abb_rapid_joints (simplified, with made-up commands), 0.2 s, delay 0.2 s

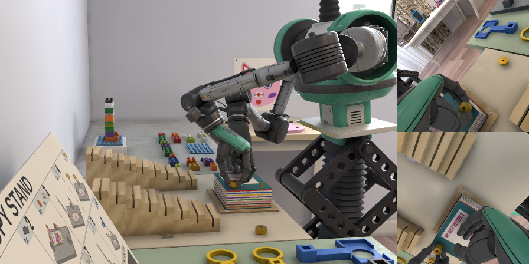R joints 21 4 -47 113 28 -89 154, 365 156 94, 14 93 -35, 0 -35 -94, 14, tips 15 32 124, 21 61 125, 4 62 125, -13 62 121, -28 64 110. L joints 92 48 -105 98 100 -105 -152, 388 252 76, 1 0 -100, 92 -39 1, 16, tips 16 -32 124, 23 -62 124, 7 -64 124, -10 -43 56, -22 -42 51. Torso joints 245. Base. Camera 663 1334 391, -17 -97 -17, -99 17 1
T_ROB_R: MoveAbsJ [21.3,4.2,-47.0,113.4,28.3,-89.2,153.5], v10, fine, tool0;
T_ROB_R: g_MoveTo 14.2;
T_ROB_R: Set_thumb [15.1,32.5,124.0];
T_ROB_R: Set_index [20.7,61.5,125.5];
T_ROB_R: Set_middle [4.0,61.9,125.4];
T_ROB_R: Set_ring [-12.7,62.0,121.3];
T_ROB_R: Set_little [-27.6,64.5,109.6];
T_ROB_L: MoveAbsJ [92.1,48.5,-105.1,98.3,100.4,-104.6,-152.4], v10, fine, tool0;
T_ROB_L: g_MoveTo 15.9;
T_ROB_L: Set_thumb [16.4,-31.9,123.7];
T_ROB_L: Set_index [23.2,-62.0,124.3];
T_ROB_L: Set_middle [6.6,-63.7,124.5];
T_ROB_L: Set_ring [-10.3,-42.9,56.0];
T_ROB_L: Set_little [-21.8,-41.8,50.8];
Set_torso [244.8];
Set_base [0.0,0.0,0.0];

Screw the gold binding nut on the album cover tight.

T_ROB_R: MoveAbsJ [20.8,4.7,-46.9,113.2,28.4,-87.9,152.9], v30, fine, tool0;
T_ROB_R: g_MoveTo 18.0;
T_ROB_R: Set_thumb [15.1,33.2,124.0];
T_ROB_R: Set_middle [3.3,69.3,126.0];
T_ROB_R: Set_ring [-12.7,61.8,121.3];
T_ROB_L: MoveAbsJ [92.2,48.1,-105.1,98.3,100.3,-105.1,-152.2], v10, fine, tool0;
T_ROB_L: g_MoveTo 18.2;
T_ROB_L: Set_thumb [16.4,-30.9,123.7];
T_ROB_L: Set_index [23.3,-63.3,124.4];
T_ROB_L: Set_middle [6.5,-65.1,125.0];
T_ROB_L: Set_ring [-9.3,-42.9,56.0];
T_ROB_L: Set_little [-21.3,-41.3,51.3];
